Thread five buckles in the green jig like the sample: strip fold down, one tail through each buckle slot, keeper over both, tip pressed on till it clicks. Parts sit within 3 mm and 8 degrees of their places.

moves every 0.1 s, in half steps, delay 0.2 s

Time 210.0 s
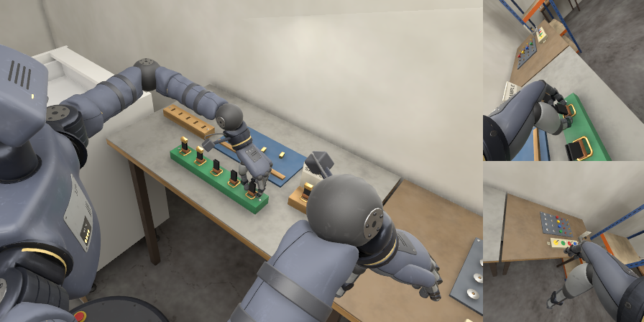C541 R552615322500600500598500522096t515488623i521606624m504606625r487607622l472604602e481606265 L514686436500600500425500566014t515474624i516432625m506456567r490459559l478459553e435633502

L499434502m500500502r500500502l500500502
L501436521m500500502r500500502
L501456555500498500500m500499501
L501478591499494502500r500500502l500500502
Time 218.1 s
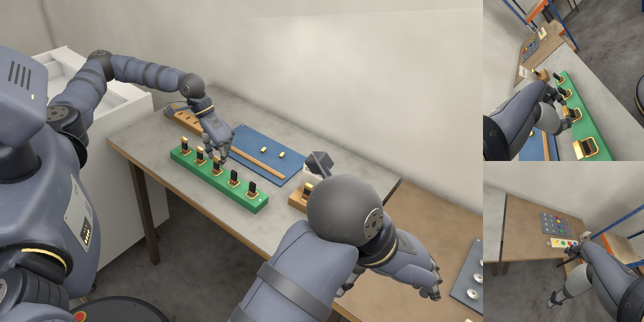C541 R552615322500600500598500522096t515488623i521606624m504606625r487607622l472604602e481607265 L488677458500600500425500566015t515475624i515433625m507456565r490458558l478459553e400631510

L516468513500480500500m499501505r500499503l501502504
L530474527500462500500r500500502
L541486536500446500500i499500500m500500502
L547496541500438500500l500500502
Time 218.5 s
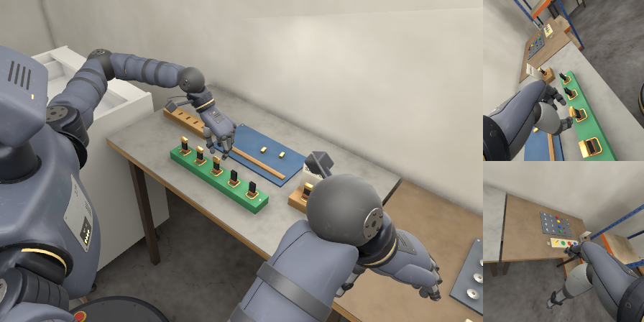C541 R552615322500600500598500522096t515488623i521606624m504606625r487607622l472604602e481607265 L490672460500600500418500558015t515475624i516432625m506457573r490458563l479461558e400631510

L550498543500434500500r500501502
L552498544501432498500e534490496
L552500544501432498500e539488496
L550500543501432498500
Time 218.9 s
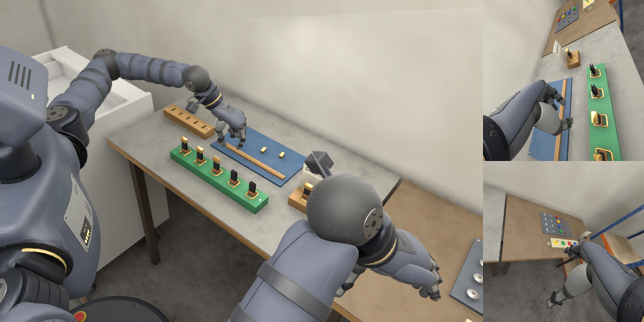C541 R552615322500600500598500522096t515488623i521606624m504606625r487607622l472604602e481607265 L500670469500600500401500516015t515475624i515431625m506457574r490460565l478461560e404630510

L550500543500432500500
L550500543500432500500
L550500543500434500500
L550502543503434500500
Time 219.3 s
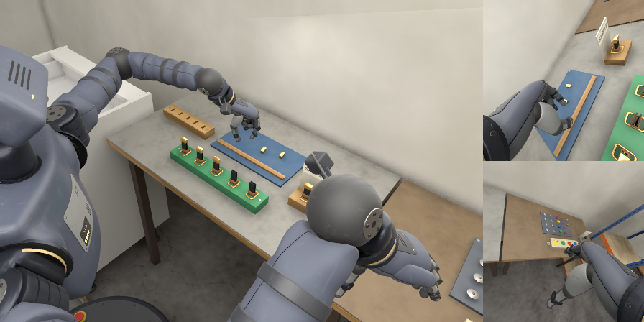C541 R552615322500600500598500522096t515488623i521606624m504606625r487607622l472604602e481607265 L511670478500600500406500467015t515475624i515431625m506457574r490460566l478461560e414628509

L548510542503436500500e569494476
L545524539500440500500e565494473
L534546531500452500500
L522562520501468498500
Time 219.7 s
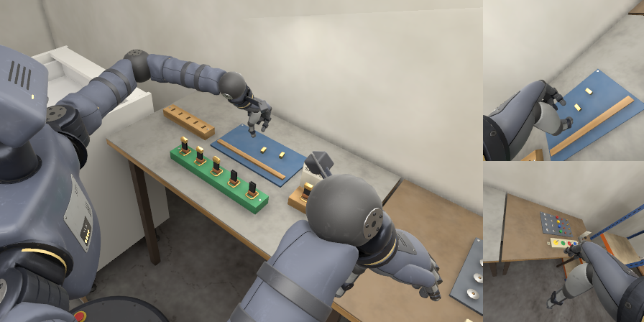C541 R552615322500600500598500522096t515488623i521606624m504606625r487607622l472604602e481607265 L521672488500600500431500427015t515475624i515431625m506457574r490460566l478461560e429628504

L511556512501484498500
L503536505
L498518499
L498504499
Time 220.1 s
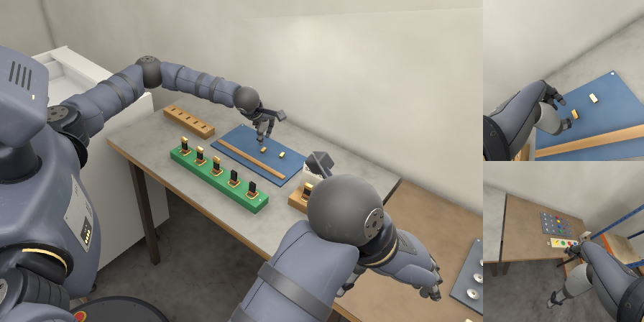C541 R552615322500600500598500522096t515488623i521606624m504606625r487607622l472604602e481607265 L526683492500600500448500415015t515475624i515431625m506457574r490460566l478461560e437630501

hold
hold
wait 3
L500508500499498502500
L501520498500496503500
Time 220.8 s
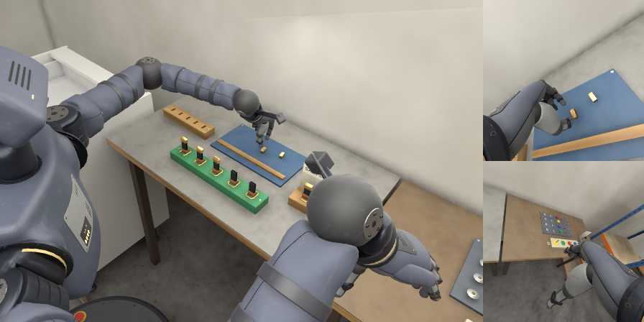C541 R552615322500600500598500522096t515488623i521606624m504606625r487607622l472604602e481607265 L526684491501600500448501415015t515475624i515431625m506457574r490460566l478461560e437631501

L501532498
L501538498500498500500
L500532500
L498522499
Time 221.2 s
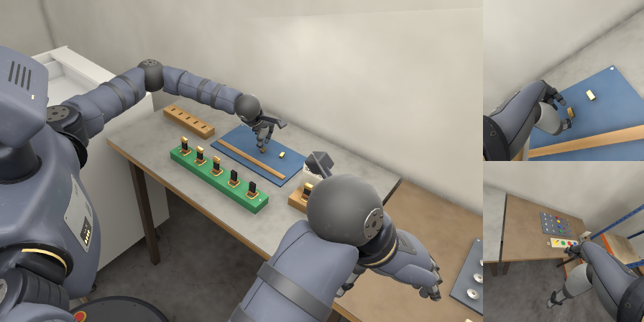C541 R552615322500600500598500522096t515488623i521606624m504606625r487607622l472604602e481607265 L526689491499600500449500414015t515475624i515431625m506457574r490460566l478461560e438633500

hold
hold
hold
hold
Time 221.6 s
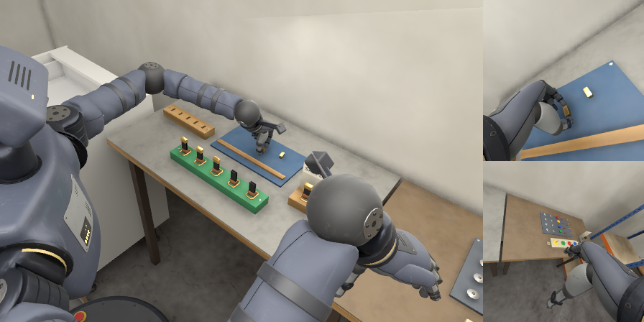C541 R552615322500600500598500522096t515488623i521606624m504606625r487607622l472604602e481607265 L526693491500600500450500414015t515475624i515431625m506457574r490460566l478461560e438635500

Lt500496500i500505500
hold
Lt500496500i500505500
Lt500497500i501506500
Lt500496500i501506500
Lt500497499i501505498
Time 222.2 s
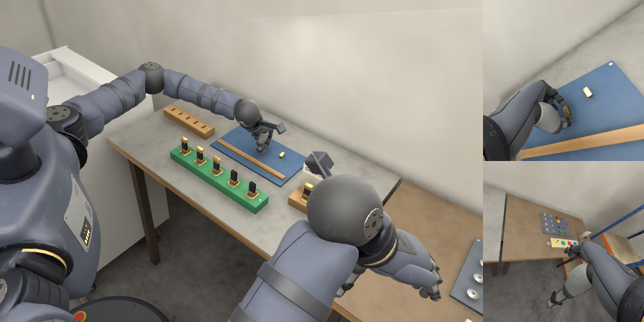C541 R552615322500600500598500522096t515488623i521606624m504606625r487607622l472604602e481607265 L526693491500600500450500414010t515471624i515435626m506457574r490460566l478461560e438635500

L500502500t501490497i502510496m500500498r500500498l501499498
Lt501484495i502516494m500500497r500500497
L500492500t502483495m500500497l501500497
L500476500m500500497r500500497l500500497
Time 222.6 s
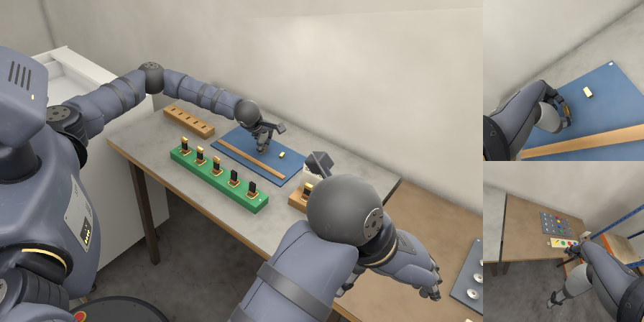C541 R552615322500600500598500522096t515488623i521606624m504606625r487607622l472604602e481607265 L526693491500600500450500414009t515471624i516437625m506457574r490460566l479461559e438635500

L500448497500504500500m500500497r500500497e496476505
L495420491500510500500m500500497r500500497l500500498e491466505
L488414477500524500500m500500497r500500497l501499498e478468511
L477430461500544500500e463474517
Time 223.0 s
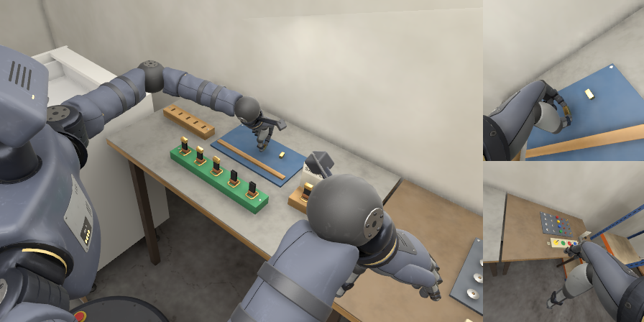C541 R552615322500600500598500522096t515488623i521606624m504606625r487607622l472604602e481607265 L526687491500600500449500414008t515470624i515438625m506457570r490460562l479460556e438633500

L469456449500558500500m500500497r500499497l500499498
L467476442499566502500
L468486441499568502500m500500497l500500498
L467492442500568500500
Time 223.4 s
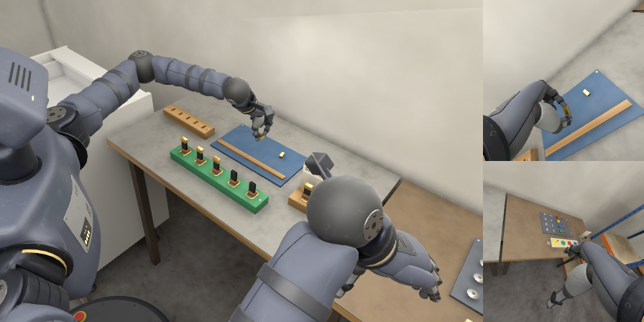C541 R552615322500600500598500522096t515488623i521606624m504606625r487607622l472604602e481607265 L521673483500600501426500432008t515470624i515438625m506456566r491460559l479459554e431627504

L467494442498568499500m500499498r499499499l500499499
L465494441497568500500e463498511
L467492439499568502500
L468490441499568502500m500499500r500498499
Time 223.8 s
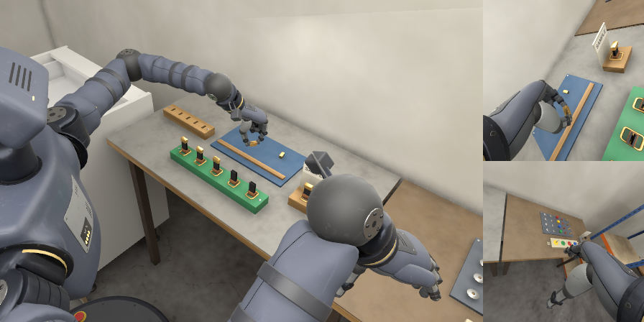C541 R552615322500600500598500522096t515488623i521606624m504606625r487607622l472604602e481607265 L515671471500600501403500476008t515470624i515438625m506456563r490459557l479459552e421628507

L468494441499568502500
L467494442497568500500
L469496446498562499500
L474502453500554500500
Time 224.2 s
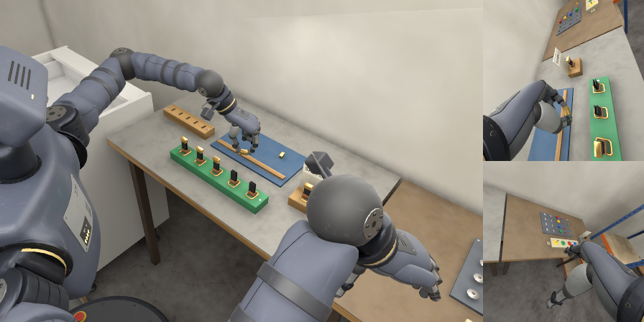C541 R552615322500600500598500522096t515488623i521606624m504606625r487607622l472604602e481607265 L508669458499600501403499526008t515470624i515438625m506455563r490457556l478458551e417628508

L481510464499542502500
L489516478499526502500
L495516491500512500500
hold
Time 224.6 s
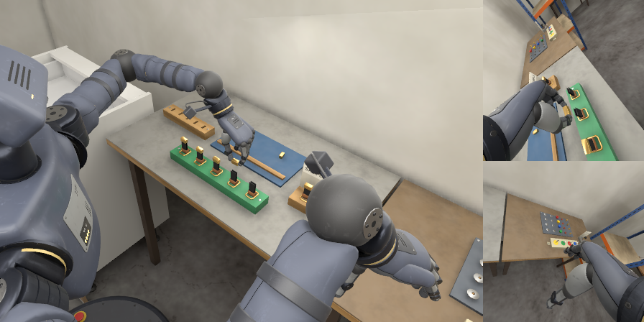C541 R552615322500600500598500522096t515488623i521606624m504606625r487607622l472604602e481607265 L502669448500600500421500561008t515470624i515438625m506455563r490457556l478458551e418630508

hold
hold
hold
hold
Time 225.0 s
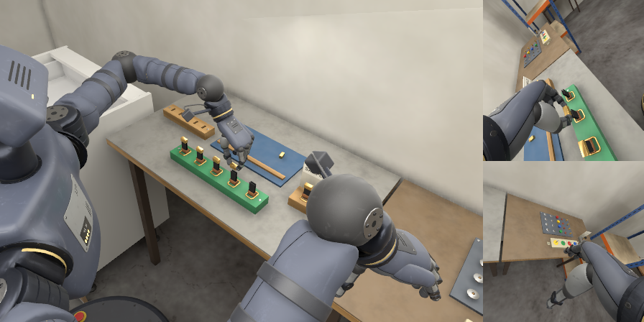C541 R552615322500600500598500522096t515488623i521606624m504606625r487607622l472604602e481607265 L501671447500600500424500565008t515470624i515438625m506455563r490457556l478458551e419630508

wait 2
L502510501
L502520501500502500500
L500520503
L499514502
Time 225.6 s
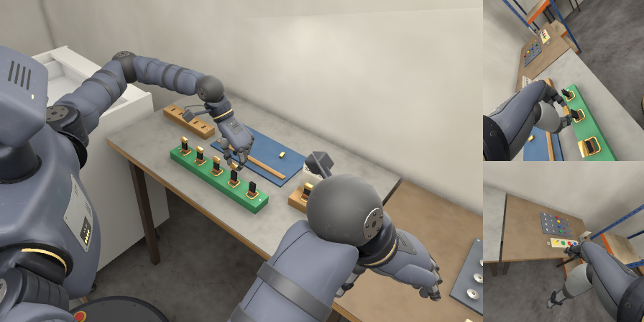C541 R552615322500600500598500522096t515488623i521606624m504606625r487607622l472604602e481607265 L501673447500600500424500565008t515470624i515438625m506455563r490457556l478458551e419631508

L500510500
Re498500499 L500508500e497496500
L500506500
L500506500
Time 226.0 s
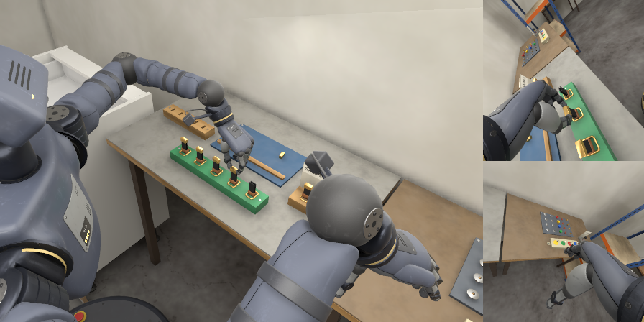C541 R552615322500600500598500522096t515488623i521606624m504606625r487607622l472604602e481607265 L501676447500600500425500566008t515470624i515438625m506455563r490457556l478458551e418632508

L498506499
hold
hold
hold
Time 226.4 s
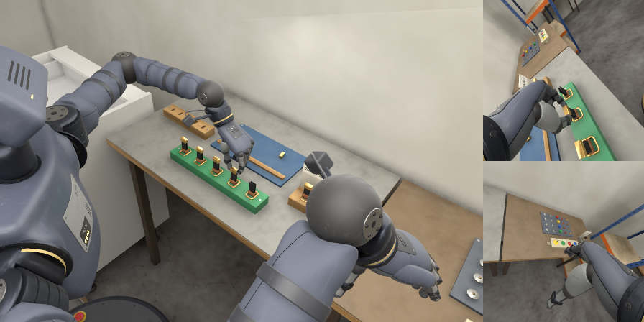C541 R552615322500600500598500522096t515488623i521606624m504606625r487607622l472604602e481606265 L501676447500600500425500566008t515470624i515438625m506455563r490457556l478458551e418631508

Lt501492498i501508498
Lt500499500i500501500
Lt500502500i500499500
Lt500503500i500497500
Lt500503500i500497500
hold
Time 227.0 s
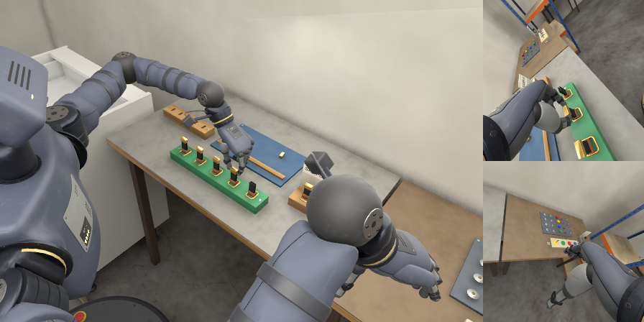C541 R552615322500600500598500522096t515488623i521606624m504606625r487607622l472604602e481606265 L501676447500600500425500566011t515472624i515436625m506455563r490457556l478458551e418631508

L500500500i500498500m500501503r500502502l500501502
Lt500501500i500498500m500501506r500501504l501503503
L500492500r500502507l501502505
L502478501m500500504l500500504
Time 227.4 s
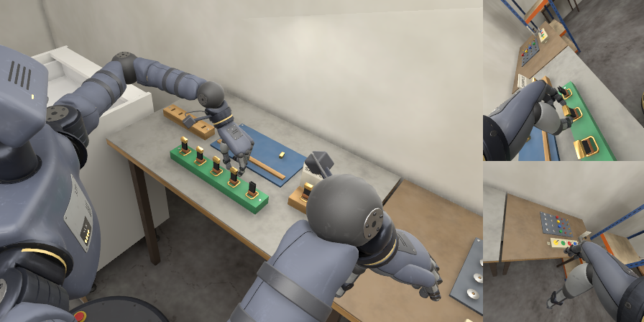C541 R552615322500600500598500522096t515488623i521606624m504606625r487607622l472604602e481606265 L501677447500600500425499566014t515474624i515433625m506455564r490458557l478459552e418631508

L511468509498488499500m500499504r500500504l500500502
L522470523500468500500r500500502l500500502
L537482537500452500500m500500502r500500502l501501503
L546492545500440500500m500500502l500500502
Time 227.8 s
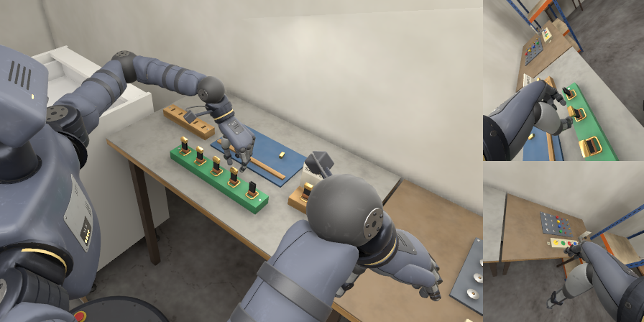C541 R552615322500600500598500522096t515488623i521606624m504606625r487607622l472604602e481606265 L503672449500600500421500561016t515475624i515431625m507456570r490459563l478460557e418630508

L551498549500434500500r500500502
L552498550501432498500r500501501e523488493
L552500550501432498500m500501501e532486490
L554500551500432500500
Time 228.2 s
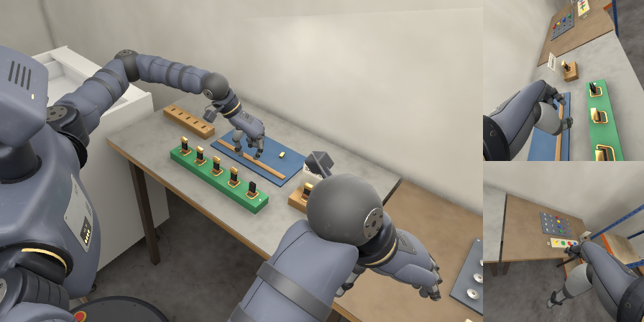C541 R552615322500600500598500522096t515488623i521606624m504606625r487607622l472604602e481606265 L513671458500600499402500521016t515475624i515431625m507456573r490459566l478461559e421629507

L554500551502432501500m500501501
L552500550503432500500
L552500550501432498500
L552500550500432500500
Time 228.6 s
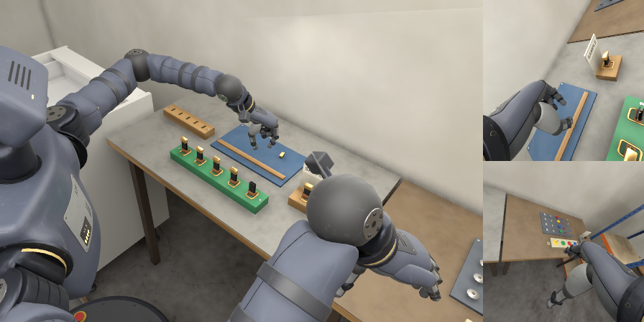C541 R552615322500600500598500522096t515488623i521606624m504606625r487607622l472604602e481606265 L524670469499600500404499472015t515475624i515431625m507457574r490460566l478461559e429627504

L551506549502434501500e563492464
L549518548502436501500e564494459
L541534541501444498500
L530556530501460498500
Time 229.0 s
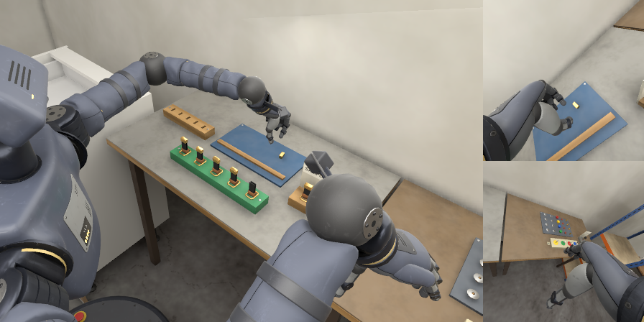C541 R552615322500600500598500522096t515488623i521606624m504606625r487607622l472604602e481606265 L535671480500600499429499430015t515475624i515431625m507457574r490460566l478461559e442626498

L516562518502476501500
L507548508
L502526501
L500510500501500498500
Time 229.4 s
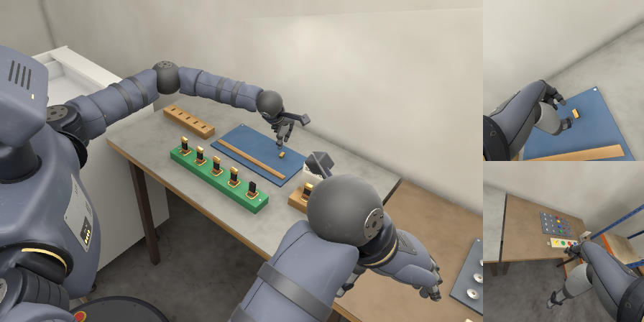C541 R552615322500600500598500522096t515488623i521606624m504606625r487607622l472604602e481606265 L541682485499600500449499414015t515475624i515431625m507457574r490460566l478461559e451629491

hold
hold
hold
hold
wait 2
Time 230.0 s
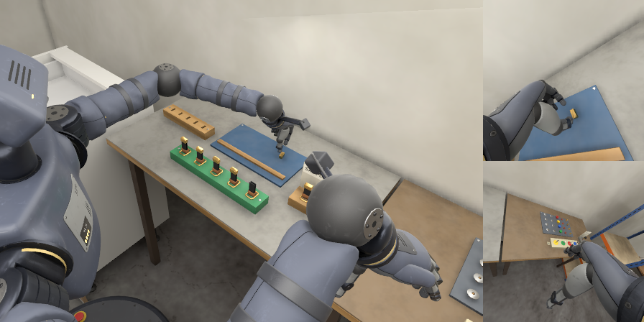C541 R552615322500600500598500522096t515488623i521606624m504606625r487607622l472604602e481606265 L541684485500600500449500414015t515475624i515431625m507457574r490460566l478461559e451631491

L500508500500498500500
L501518498500496500500
L501532498500494500500
L501538498
L498530499498498499500
L498520499
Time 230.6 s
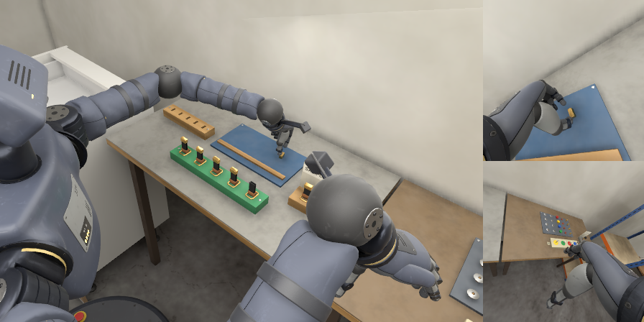C541 R552615322500600500598500522096t515488623i521606624m504606625r487607622l472604602e481606265 L541688485500600500452500412015t515475624i515431625m507457574r490460566l478461559e452633490

hold
hold
hold
Lt500496500i500505500
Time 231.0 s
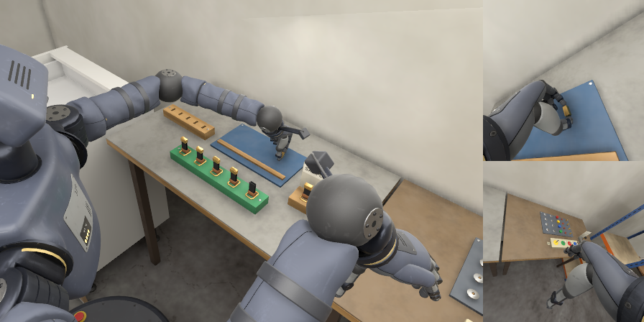C541 R552615322500600500598500522096t515488623i521606624m504606625r487607622l472604602e481606265 L541693485501600500453500412015t515475624i515432625m507457574r490460566l478461559e452635490

hold
Lt500496500i500505500
Lt500497500i500505500
Lt499500500i500502499
L500502500t500494499i501508498m500500499r500500499
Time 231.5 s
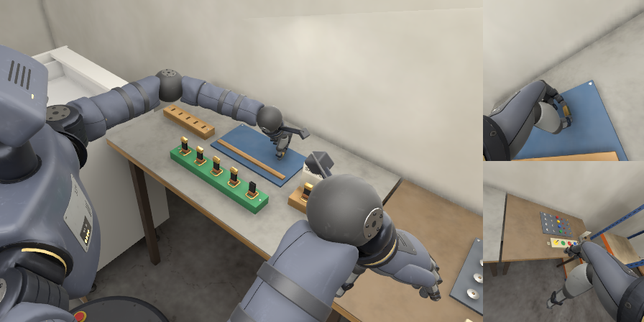C541 R552615322500600500598500522096t515488623i521606624m504606625r487607622l472604602e481606265 L541693485501600500452500412010t515471624i515435626m507457574r490460566l478461559e452635490

Lt501487496i502513495m500500497r500500497l501500497
Lt502483495i503516495
L500492500m500500497r500500497
L500476500t502483495m500500497r500500497l501499498e503482500
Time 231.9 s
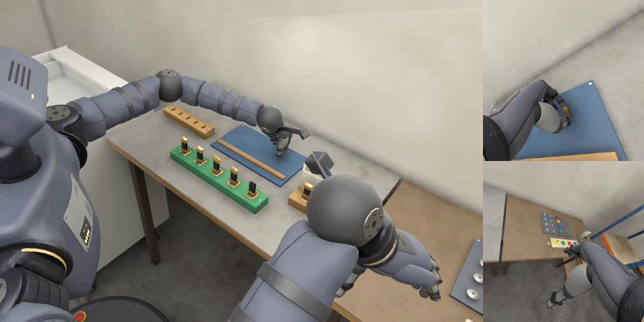C541 R552615322500600500598500522096t515488623i521606624m504606625r487607622l472604602e481606265 L541693485500600500452500412008t515471624i515438625m507457572r490460564l479461558e452635490

L498448496500504500500i502516495m500500497r500500497l501499498
L493416489500512500500m500500497r500500497l500500498
L485412475500526500500m500500497r500500497l500500498
L476430457500546500500
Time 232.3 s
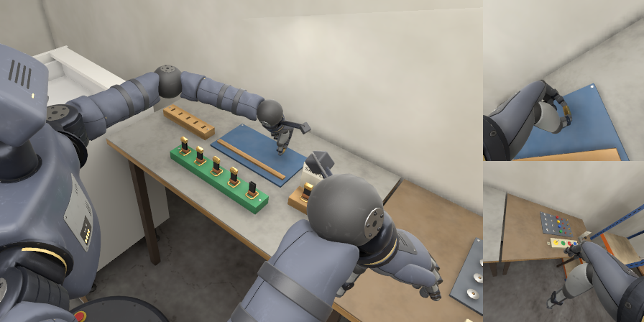C541 R552615322500600500598500522096t515488623i521606624m504606625r487607622l472604602e481606265 L541685484500600500450500413007t515470624i516438625m507456569r490460561l479460555e452632491

L469458444500560500500m500500497r500499498l500499498e458482530
L465476438500566500500e456486529
L465488435500568500500
L465492433499568502500m500499498r499499499l500499499
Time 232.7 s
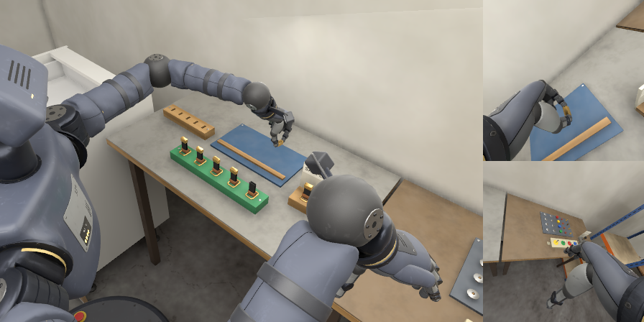C541 R552615322500600500598500522096t515488623i521606624m504606625r487607622l472604602e481606265 L535672475500600500424500435008t515470624i516438625m507456565r491460558l479459552e445626496

L465492433499568502500
L463494434500570500500
L465492435498570499500r500499499
L465492435497568500500
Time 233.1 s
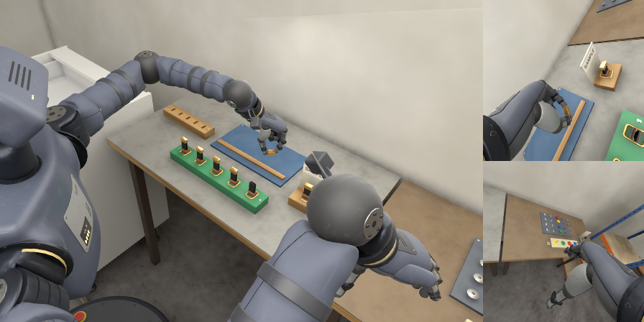C541 R552615322500600500598500522096t515488623i521606624m504606625r487607622l472604602e481607265 L528670461500600500402500480008t515470624i515438625m507455563r490459557l478458551e437626501

L466492434499568502500e492496504
L466494434500568500500
L468496438500564500500
L470502448499556502500
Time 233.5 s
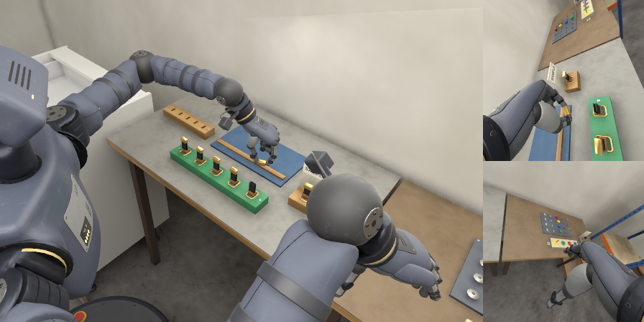C541 R552615322500600500598500522096t515488623i521606624m504606625r487607622l472604602e481606265 L520669447500600500405500531008t515470624i515438625m507455563r490458556l478458551e433627502

L479508460497542500500
L488518477500526500500
L493516489500512500500
hold
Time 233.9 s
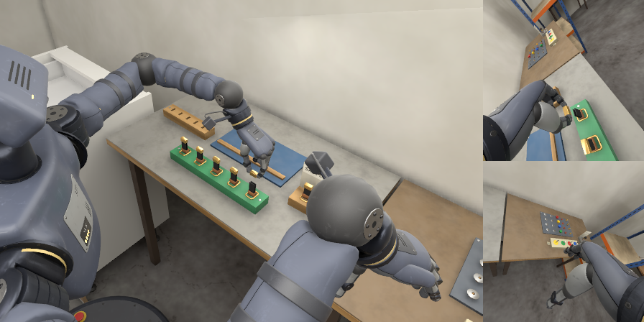C541 R552615322500600500598500522096t515488623i521606624m504606625r487607622l472604602e481606265 L515670436500600500422500563008t515470624i515438625m507455563r490458556l478458551e434629502

hold
L500500500
L500500500500500500500
hold
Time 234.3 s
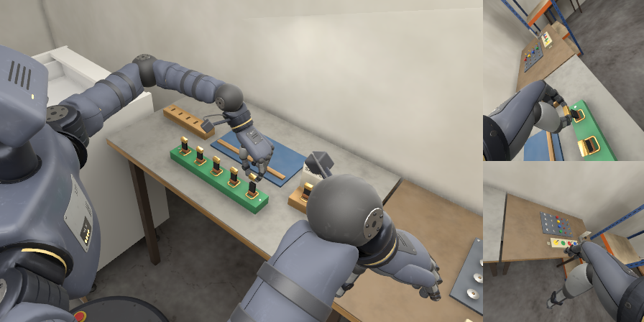C541 R552615322500600500598500522096t515488623i521606624m504606625r487607622l472604602e481606265 L514671436500600500424500565008t515470624i515438625m507455563r490458556l478458551e435630502

hold
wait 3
L503510500
L503520500500498500500
L502522501
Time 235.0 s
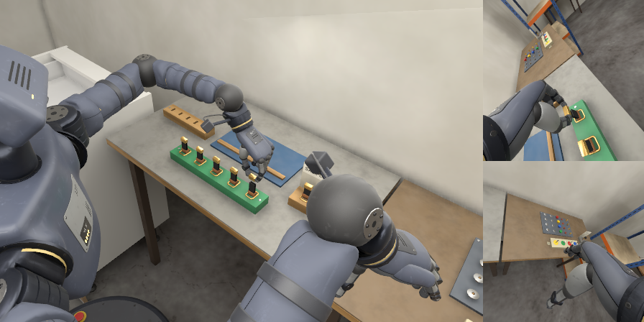C541 R552615322500600500598500522096t515488623i521606624m504606625r487607622l472604602e481606265 L514671435500600500424500565008t515470624i515438625m507455563r490458556l478458551e435630502

L500514500
L500510500t503483495i502515495r500499499
L500508500
L500508500
